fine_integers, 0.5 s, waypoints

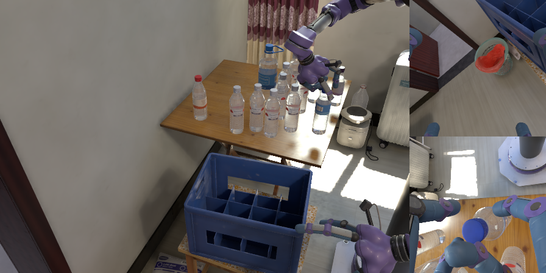R 230 -409 891, -52 5 -85, 85 -9 -53, 2, tips 0 -47 179, 43 0 179, 0 -26 113, -43 0 179. L 638 238 836, 66 -52 -54, -60 -80 2, 195, tips 0 110 179, 110 0 179, 0 -110 179, -110 0 179. Camera 1063 704 1674, -21 -77 -60, -95 30 -5
22986,-40917,89107,-19936,-17996,5128,184,0,-4704,17891,4263,-1,17932,0,-2560,11329,-4264,-1,17932,63814,23762,83593,23767,-7808,12878,19540,0,10979,17881,10987,-1,17877,0,-10987,17877,-10987,2,17877

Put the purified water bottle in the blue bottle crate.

22769,-40869,88605,-19950,-18011,5111,164,0,-4720,17894,3363,-1,18031,0,-2552,11412,-3364,-1,18032,63813,23763,83588,23771,-7808,12876,19540,0,10979,17881,10987,-1,17877,0,-10987,17877,-10987,2,17877
